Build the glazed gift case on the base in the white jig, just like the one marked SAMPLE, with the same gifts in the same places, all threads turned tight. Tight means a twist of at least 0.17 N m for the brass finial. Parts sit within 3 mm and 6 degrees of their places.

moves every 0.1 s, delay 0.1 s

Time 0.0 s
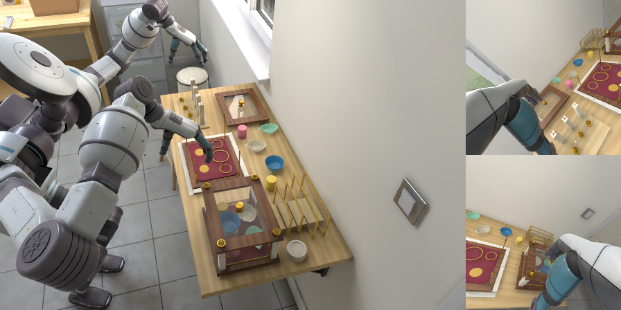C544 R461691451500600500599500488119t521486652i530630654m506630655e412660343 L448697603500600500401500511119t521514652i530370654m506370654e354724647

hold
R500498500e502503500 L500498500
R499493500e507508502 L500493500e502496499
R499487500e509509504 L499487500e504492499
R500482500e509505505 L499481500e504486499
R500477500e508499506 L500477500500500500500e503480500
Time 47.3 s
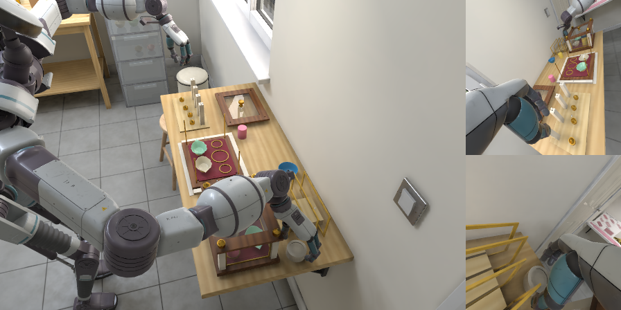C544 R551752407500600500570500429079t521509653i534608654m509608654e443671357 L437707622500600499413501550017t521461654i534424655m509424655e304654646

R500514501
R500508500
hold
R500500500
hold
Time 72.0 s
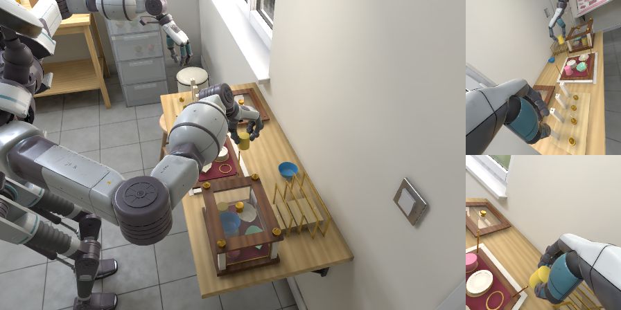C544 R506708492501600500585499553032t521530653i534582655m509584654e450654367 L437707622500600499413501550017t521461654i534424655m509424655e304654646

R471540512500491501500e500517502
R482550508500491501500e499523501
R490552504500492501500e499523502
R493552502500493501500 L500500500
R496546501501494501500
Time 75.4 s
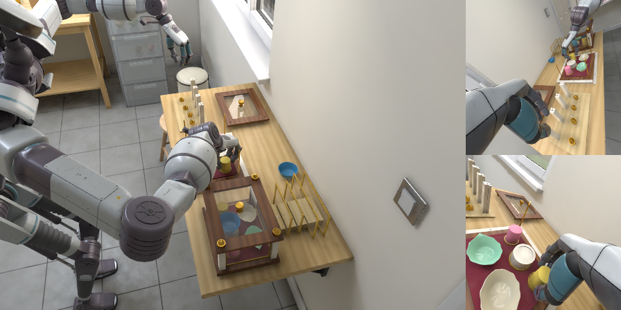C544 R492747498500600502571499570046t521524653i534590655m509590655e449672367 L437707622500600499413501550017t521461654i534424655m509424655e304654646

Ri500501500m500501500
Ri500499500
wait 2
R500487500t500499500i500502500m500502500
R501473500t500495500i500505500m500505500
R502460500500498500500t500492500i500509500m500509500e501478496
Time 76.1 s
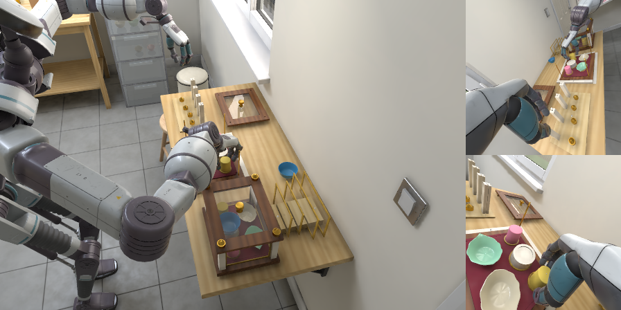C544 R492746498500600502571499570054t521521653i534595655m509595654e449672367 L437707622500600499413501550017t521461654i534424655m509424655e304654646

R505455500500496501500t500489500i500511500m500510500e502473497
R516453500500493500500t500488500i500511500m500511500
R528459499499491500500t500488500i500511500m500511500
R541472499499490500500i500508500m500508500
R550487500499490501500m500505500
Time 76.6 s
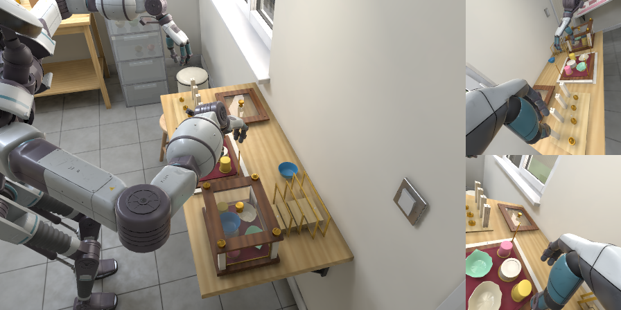C544 R498723498500600502564498577084t521506653i534610655m509610654e450659366 L437707622500600499413501550017t521461654i534424655m509424655e304654646

R554503499500490501500e510501520
R554511500500489500500e510507523
R552519499500489499500e510514526
R549523499500489499500e510518529
R547528498499490499500
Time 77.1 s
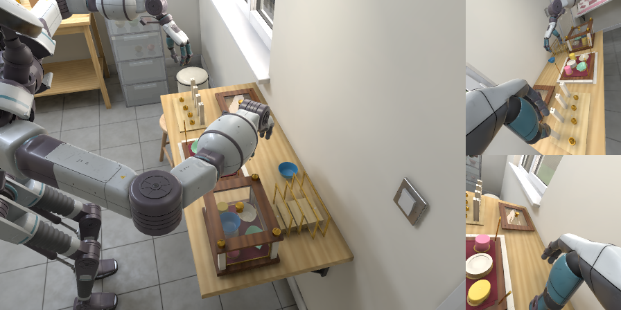C544 R525723498498600501547500588093t521502653i534615655m509615654e455661378 L437707622500600499413501550017t521461654i534424655m509424655e304654646

R546530499499490498500
R544533499499491498500
R540533499499492499500
R529529500499494499500
R518523500500496498500
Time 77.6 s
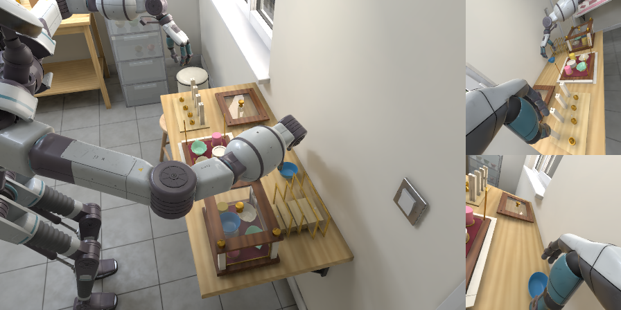C544 R549739497498600501530500595093t521502653i534615655m509615654e460674399 L437707622500600499413500550017t521461654i534424655m509424655e304654646

R509513499
R503504499499500499500
hold
R499500500
hold
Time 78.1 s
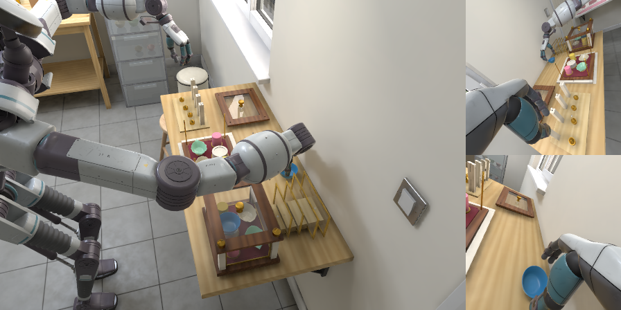C544 R555745497500600501526499596093t521502653i534615655m509615654e461677407 L437707622500600499413501550017t521461654i534424655m509424655e304654646

hold
hold
R499507500e500500500
R499514501e499504502
R499518501e499508503
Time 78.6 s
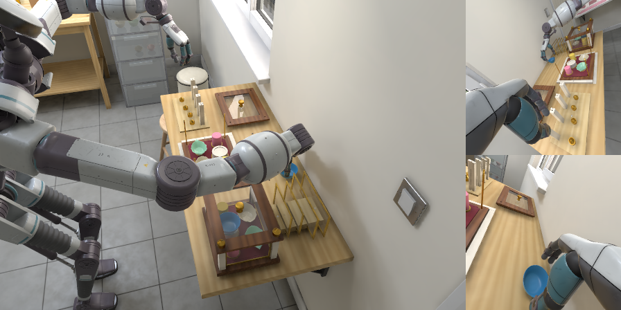C544 R554747497500600500526500596093t521502653i534615655m509615654e461677406 L437707622500600499413501550017t521461654i534424655m509424655e304654646

R499519500e498509503
R500517500e497509503
R500513500e499507503
R500509500e498503501
R500503500
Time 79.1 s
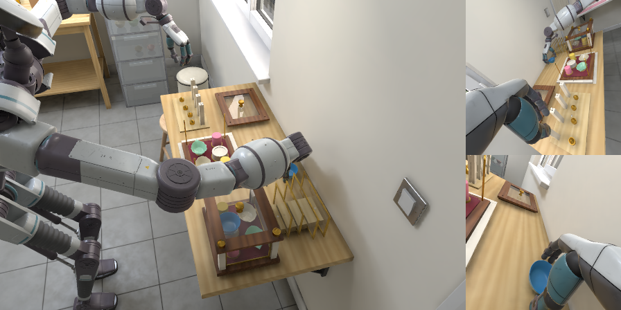C544 R554756497500600500526500596093t521502653i534615655m509615654e460682408 L437707622500600499413501550017t521461654i534424655m509424655e304654646

hold
hold
Rt500502500i500499500m500498500
Rt500505500i500495500m500495500
Rm500495500
Rt500505500i500495500m500495500
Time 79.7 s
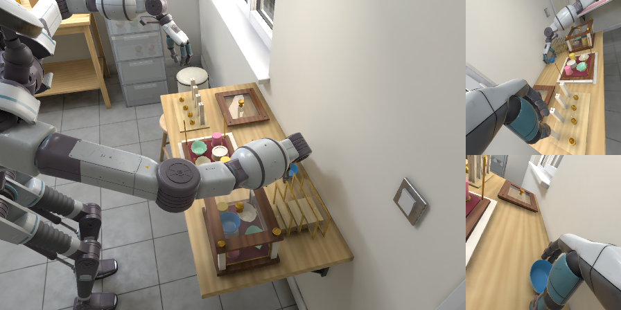C544 R554756497500600500526500596089t521503653i534613655m509613654e460682408 L437707622500600499413501550017t521461654i534424655m509424655e304654646

Rt500505500i500495500m500495500
Ri500495500m500495500
Rt500504500i500495500m500495500
Rt500504500i500495500m500495500
Rt500504500i500495500m500495500
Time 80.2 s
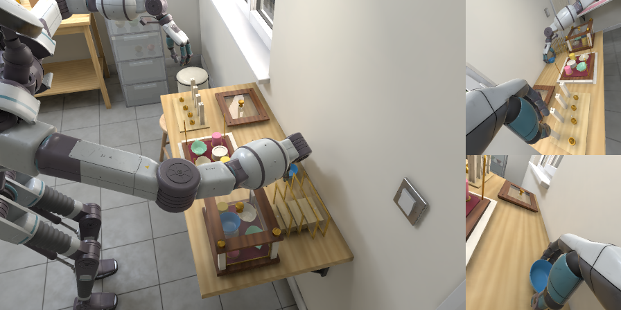C544 R554756497500600500526500596075t521510653i534605655m509605654e460682408 L437707622500600499413501550017t521461654i534424655m509424655e304654646

Rt500504500i500495500m500495500
Rt500499500i500495500m500501500
Rt500501500i500499500m500499500
Rt500506500i500499500m500498500
Rt501511500i500498500m500495500
R500498500t501512500i500496500m500495499
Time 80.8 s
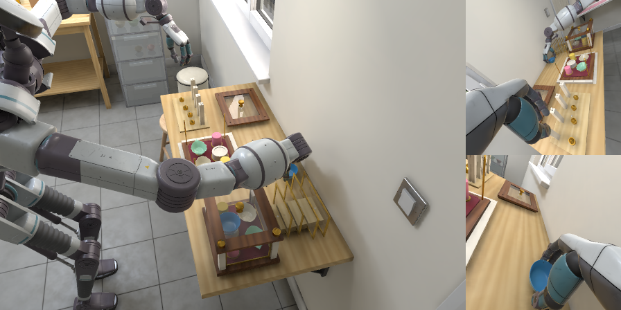C544 R554756497500600500526500596068t521512653i534600655m509602655e460682408 L437707622500600499413501550017t521461654i534424655m509424655e304654646

R499488500
R495477501501501500500t500511499i499494499m500493498
R484468504501504499500t500510499m500493499
R471465508500507500500
R461464510500508500500e497472463
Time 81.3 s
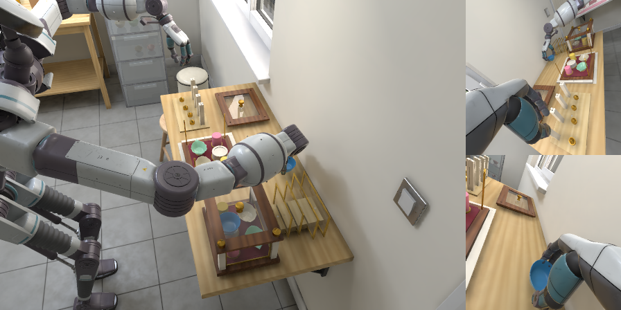C544 R549746499501600501530499595066t521514653i533600654m509601654e460678402 L437707622500600499413501550017t521461654i534424655m509424655e304654646

R456468512500509500500e496471466
R454472513501510501500e496474472
R453475514501510501500e496477477
R452477514500510501500e496479482
R450480514500510501500e497483487
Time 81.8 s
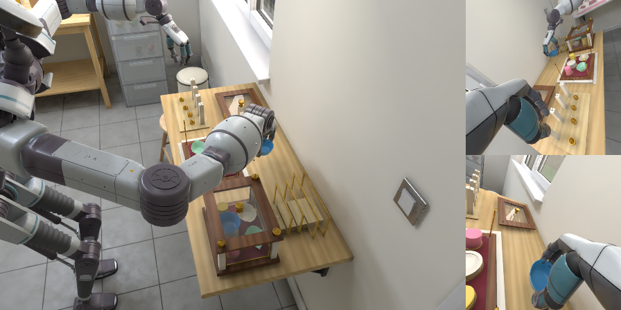C544 R525730505501600500547499588066t521514653i533599654m509601654e458663385 L437707622500600499413501550017t521461654i534424655m509424655e304654646

R449483514500510501500e497487490
R448490514500510501500e499492496
R448496515500510501500e500497499
R449505514500510502500e501504503
R457519512500509501500e502512507
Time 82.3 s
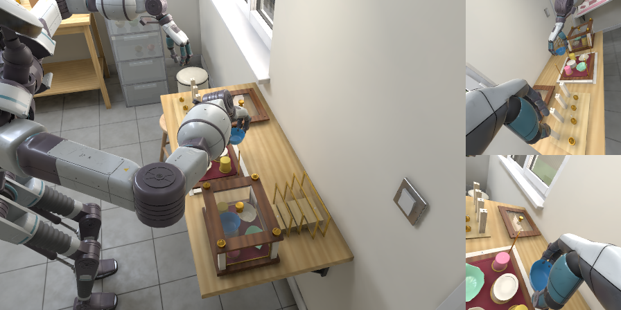C544 R498725513501600500563500577066t521514653i533599654m509601654e457658380 L437707622500600499413501550017t521461654i534424655m509424655e304654646

R467531510500507501500e502519509
R481535506500505501500e501520508
R493527502
R498516500
hold
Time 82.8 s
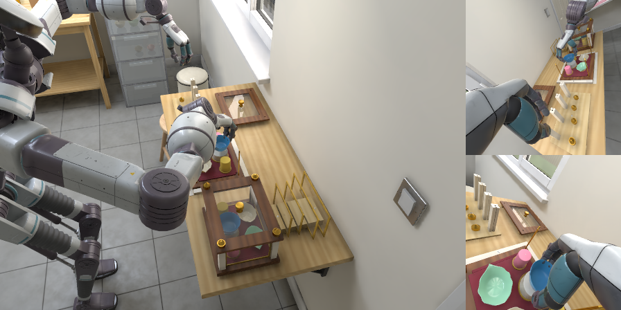C544 R486739516500600500571500571066t521514653i533599654m509601654e457666384 L437707622500600499413501550017t521461654i534424655m509424655e304654646

R500499500500500500500
hold
R501500500
hold
hold
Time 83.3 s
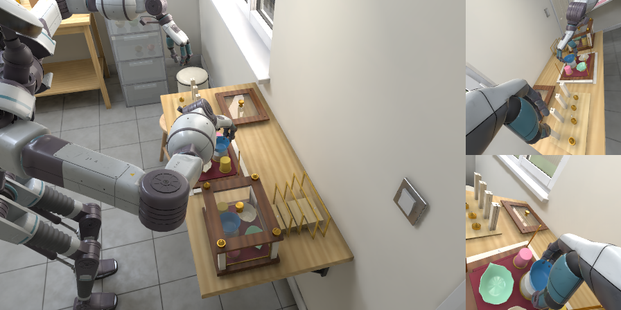C544 R486739516500600500571500571066t521514653i533599654m509601654e457667384 L437707622500600499413501550017t521461654i534424655m509424655e304654646

hold
R499503501499501500500
R499506501
R499507501
R500506500
R500505500
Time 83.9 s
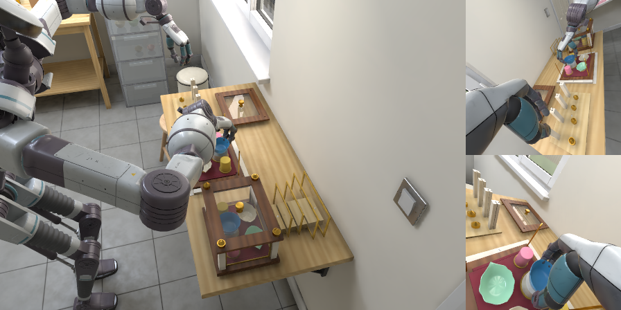C544 R486741517500600499571501570066t521514653i533599654m509601654e457668385 L437707622500600499413501550017t521461654i534424655m509424655e304654646

R500505500
R500503500500500499500
hold
hold
hold
